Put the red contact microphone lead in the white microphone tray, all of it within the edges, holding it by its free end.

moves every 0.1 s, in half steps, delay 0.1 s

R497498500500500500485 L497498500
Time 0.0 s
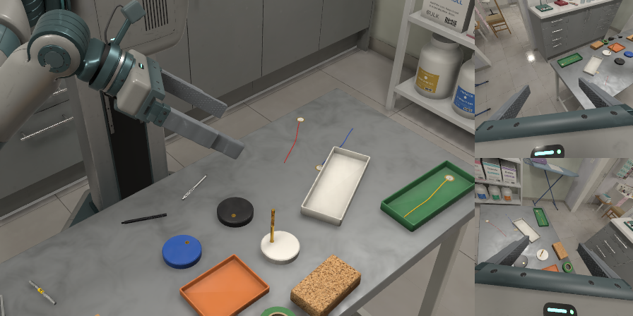C540 R495633430582557503517480404128e379653436 L603631565517562424404493473128e572657663

R505514518500494503500
R515540548500484508469
R527564576500474514500
R533576590500470517483
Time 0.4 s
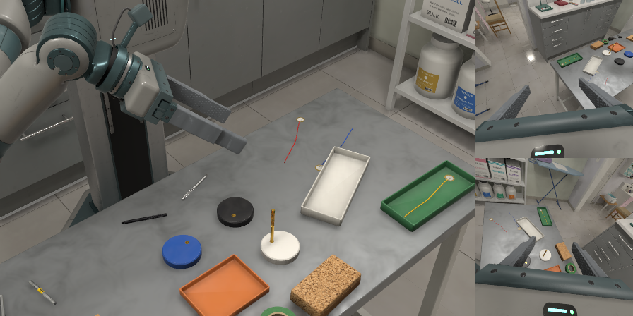C540 R497637435580559508523481405096e380654436 L603631565517562424404493473128e572657663

R535580594502468518500
R535582594502468518484 L496496502
R535582594502466518500 L496496502
R533582595502466518500
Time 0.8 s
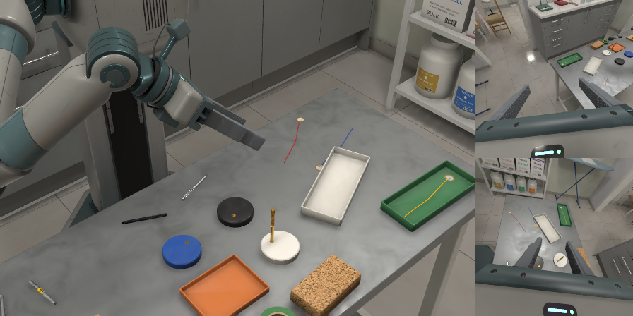C540 R504652451570567523543485411063e388658437 L603631565517563424404493473128e572657663

R533580595500468517497
R533580595500470517500
R533580595500470517500
R533580593502470516500
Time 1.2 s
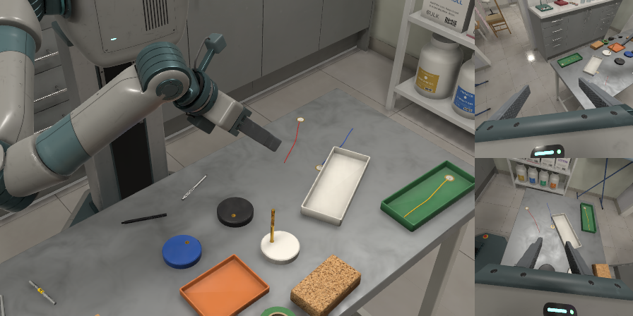C540 R511667468557574536561491421060e400662440 L603631565517563424404493473128e572657663

R532578588502470516500
R530572584502474516500
R521554565500480511500
R509528537
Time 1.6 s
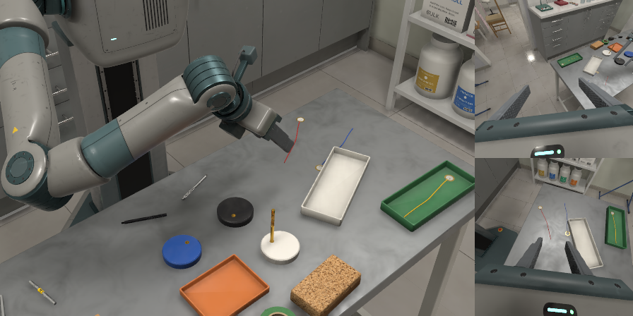C540 R517680484542579546575499433060e413667444 L603631565517563424404493473128e572657663

R500508511
hold
hold
hold
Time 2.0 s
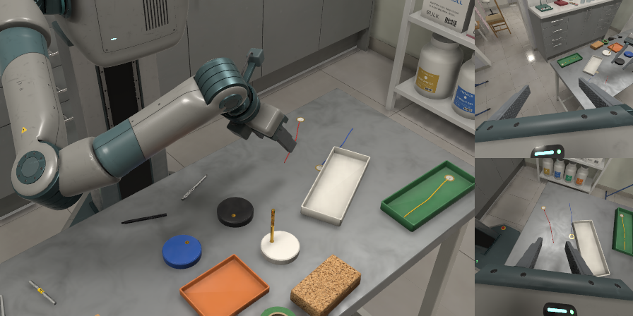C540 R518683486539579547577500436060e416668446 L603631565517562424404493473128e572657663

hold
hold
R496496502
hold
hold
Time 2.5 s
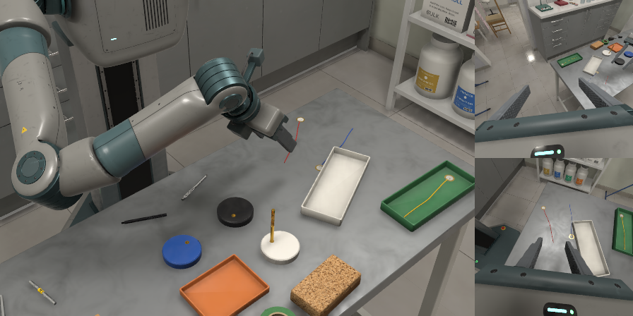C540 R518683486539579547576500436060e416668446 L603631565517562424404493473128e572657663

hold
R509520514500500500463
R520544528500500500460
R526562539500500500460
R528562538500500500460
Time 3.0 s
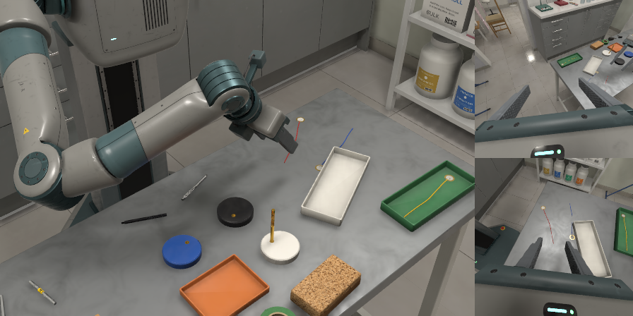C540 R520686488539579547577500436060e417670447 L603631565517562424404493473128e572657663

R522558532
R518550525500500500464e515536525
R509540517
R503526508
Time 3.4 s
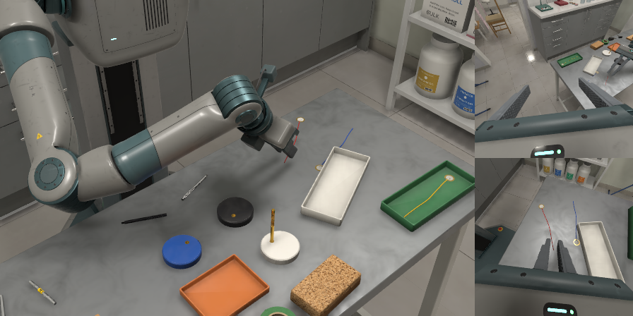C540 R524697494539579547577500436013e421676451 L603631565517563424404493473128e572657663

R500514503
hold
hold
hold
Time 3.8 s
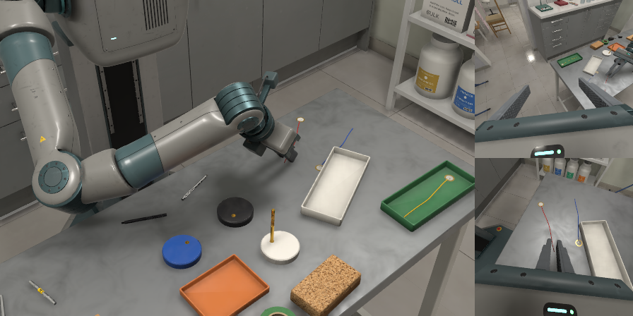C540 R525700495539579547577500436014e421678452 L603631565517562424404493473128e572657663

hold
R497500500500500500497
hold
R497500500500500500497
hold
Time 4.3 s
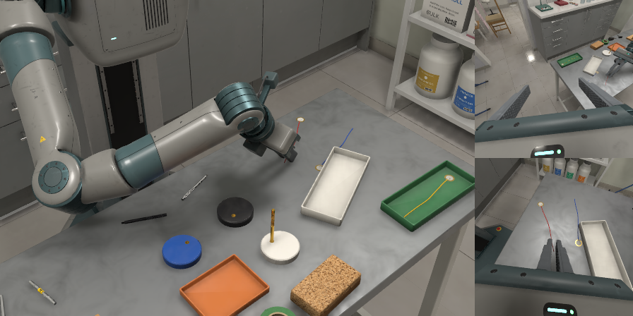C540 R525700495539579547577500436007e421678452 L603631565517563424404493473128e572657663

R497500503500500500497
hold
R499494504
R500466511
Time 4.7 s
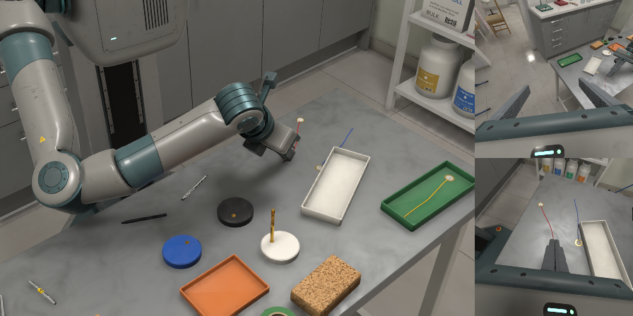C540 R525700495539579547577500436000e421678452 L603631565517562424404493473128e572657663

R503430523
R508398538499502499500
R513388553499504501500
R517388569499506501500
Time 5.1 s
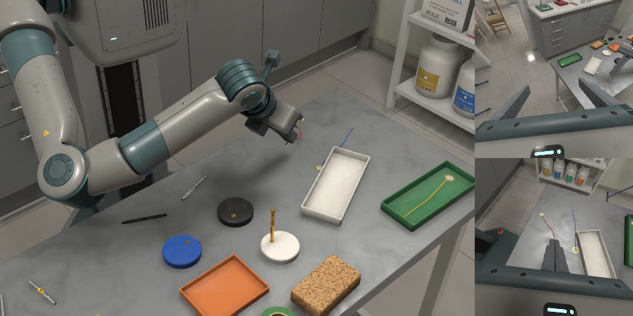C540 R526688499540579546576500435000e424673451 L603631565517563424404493473128e572657663

R522392579499506501500
R525398587499506501500
R525402590499508501500
R526408580499508501500
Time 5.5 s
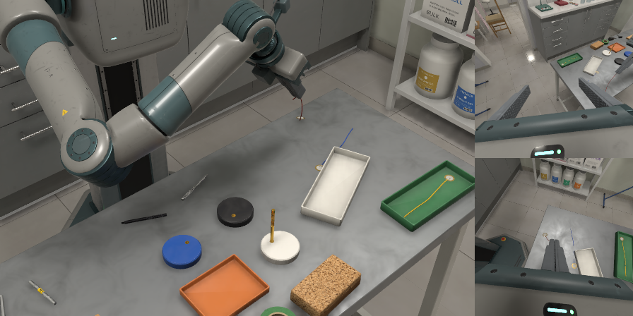C540 R531669513540580544573500432000e437661452 L603631565517563424404493473128e572657663

R524414562499508501500
R525424529500506500500e550446523
R527438495500506500500
R533462457500506500500
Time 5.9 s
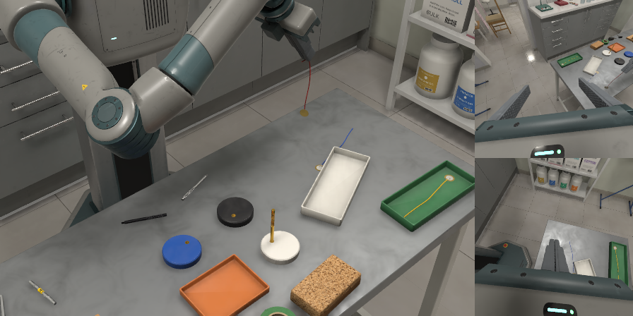C540 R536655523541581541570500429000e448649457 L603631565517562424404493473128e572657663

R538482428499506501500
R544496407499506501500
R547502396499508501500
R550506393497508500500
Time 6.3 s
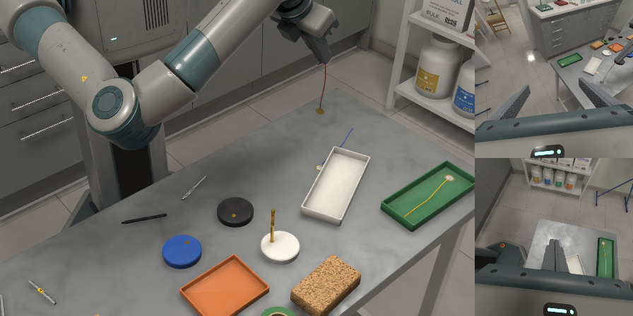C540 R543652510541582539568501426000e450644457 L603631565517563424404493473128e572657663

R548506394497508500500
R540504411497506500500
R531502430499506499500
R516500460
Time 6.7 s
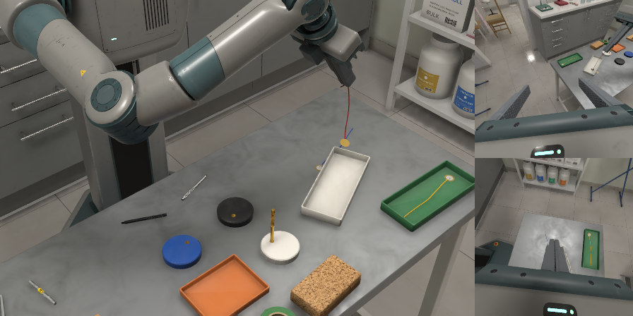C540 R552653492542583537565501424000e450640456 L603631565517563424404493473128e572657663

hold
R498498496
hold
hold
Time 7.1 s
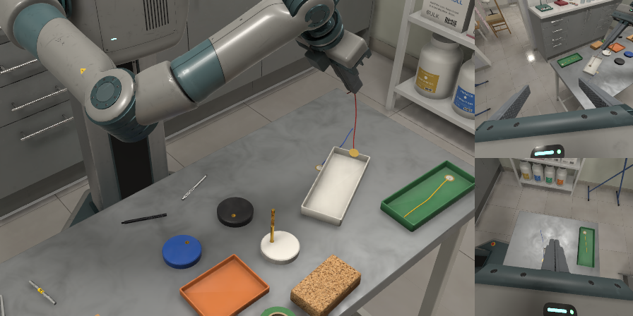C540 R553653489543583536564501423000e450639456 L603631565517562424404493473128e572657663

hold
hold
hold
hold
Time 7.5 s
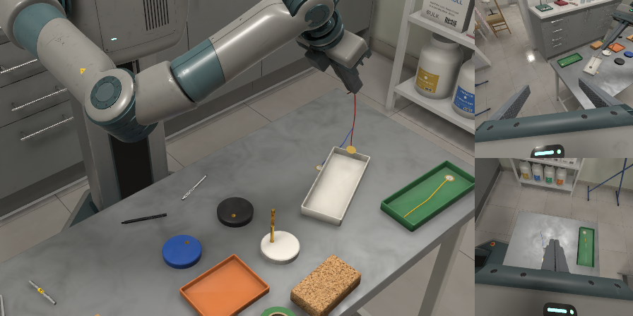C540 R553653488543583536564500423000e450639456 L603631565517562424404493473128e572657663

hold
hold
hold
hold
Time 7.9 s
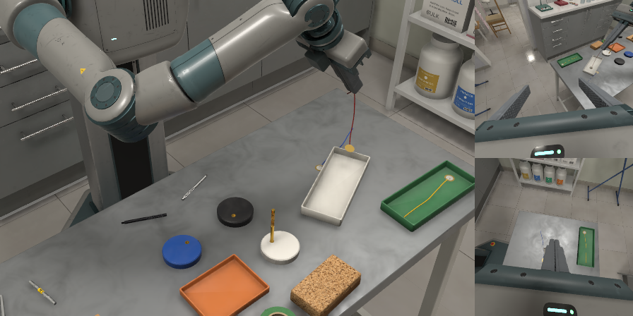C540 R553653488543583536564500423000e450639456 L603631565517562424404493473128e572657663

hold
hold
hold
hold
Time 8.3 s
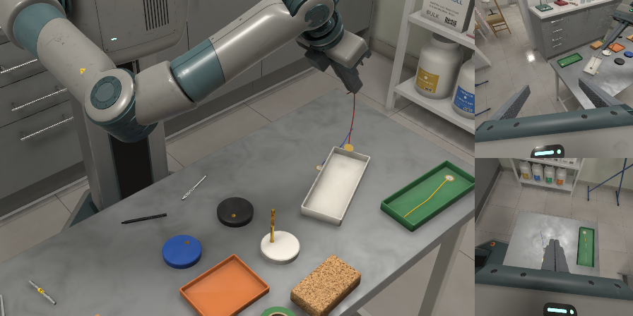C540 R553653488543583536564500423000e450639456 L603631565517562424404493473128e572657663

R497520503
R494542500499502501500e499536504
R491560486499504501500e490546499
R485562466499506501500
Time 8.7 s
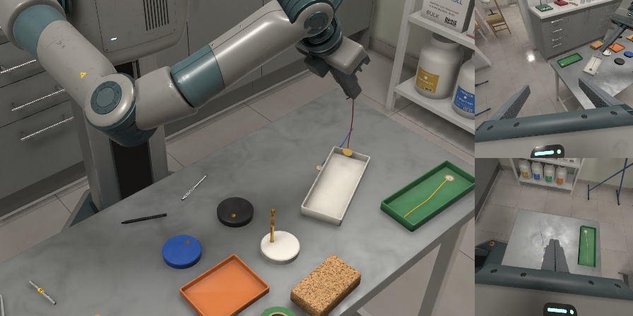C540 R553658489543583536563500423000e450641456 L603631565517562424404493473128e572657663

R477568443499506501500
R470576424499506501500
R467586416499506501500
R465594417
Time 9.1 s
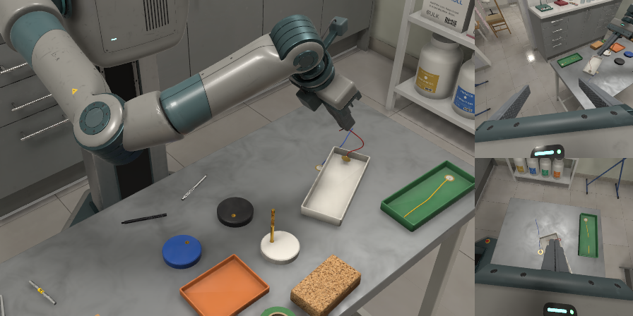C540 R550671478544584533560500420000e444649454 L603631565517562424404493473128e572657663

R466596426
R469594434499502499500
R470586444
R473574450
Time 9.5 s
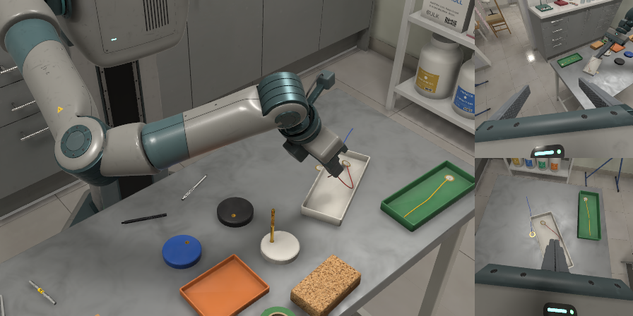C540 R544688465544584532559500419000e435658451 L603631565517562424404493473128e572657663

R476552458
R479532464
R487514476
hold
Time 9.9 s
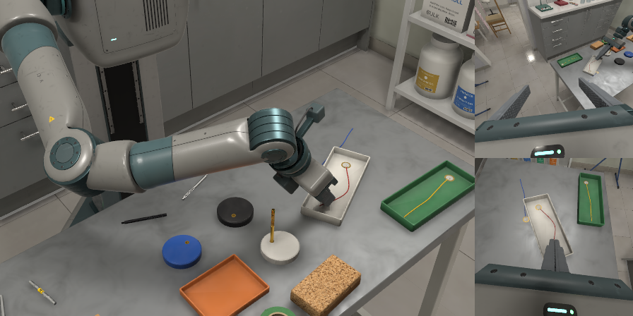C540 R540697458544584532559500419000e430664449 L603631565517562424404493473128e572657663

hold
hold
R497496500500500500515
hold
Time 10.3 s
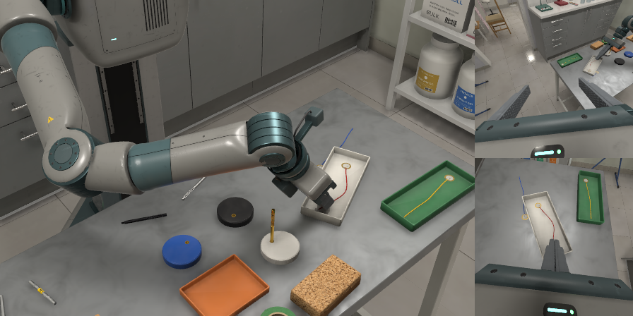C540 R540698457544584532559500419005e429664449 L603631565517562424404493473128e572657663

hold
hold
R496494502
R496470502
R494440500500500500540
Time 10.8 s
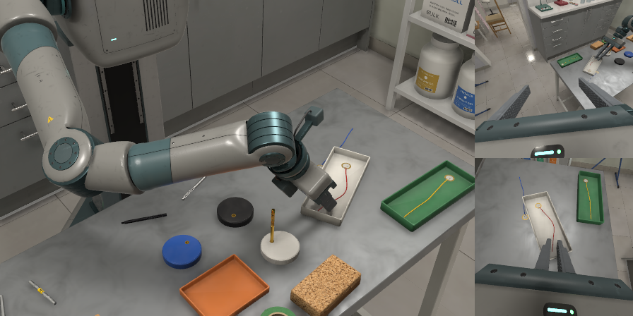C540 R540697457544584532559500419015e429664449 L603631565517563424404493473128e572657663

R487410493500500500540
R477396486500500500540e502448486
R467392477500500500540e494446483
R458394471500500500540e490446482
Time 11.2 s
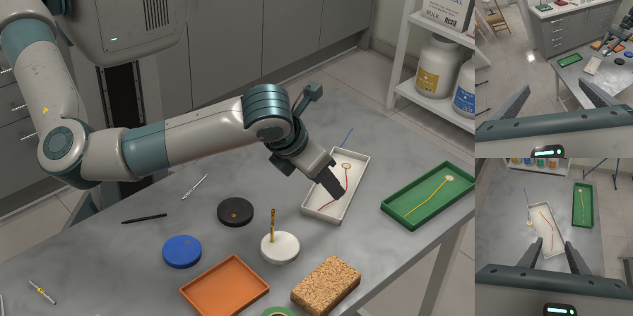C540 R538682455544584532559500419072e429657447 L603631565517562424404493473128e572657663

R455402471500500500540
R458414474
R471444484
R486472492
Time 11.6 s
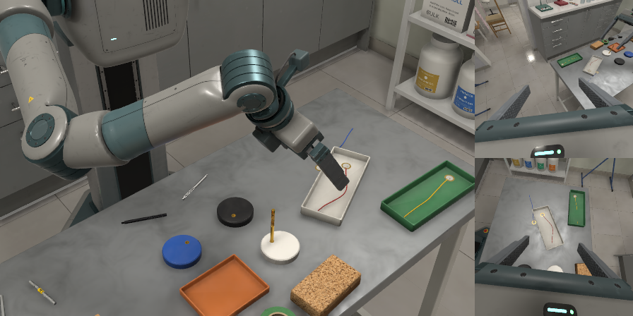C540 R531666450545584532559499419128e426648443 L603631565517562424404493473128e572657663

hold
hold
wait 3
R496498502
R494498500
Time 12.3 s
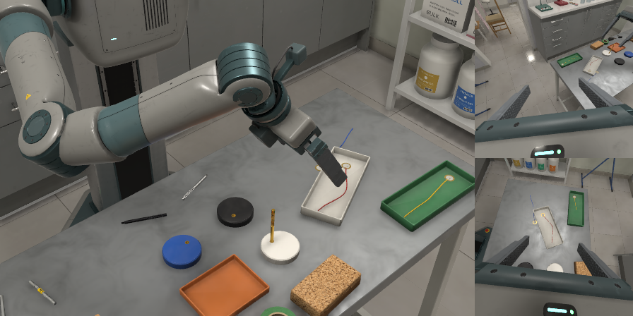C540 R530664449544584532559500419128e425646443 L603631565517563424404493473128e572657663

hold
hold
hold
hold
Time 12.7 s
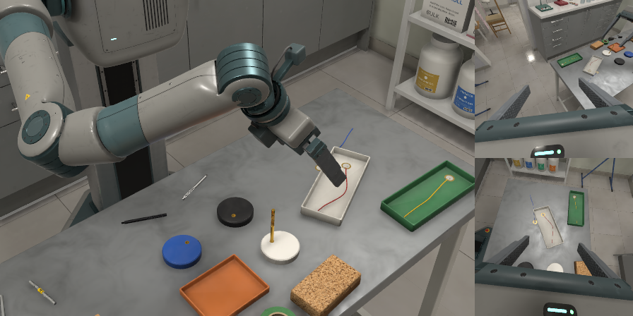C540 R530664449544584532559500419128e425646443 L603631565517562424404493473128e572657663

hold
hold
hold
hold
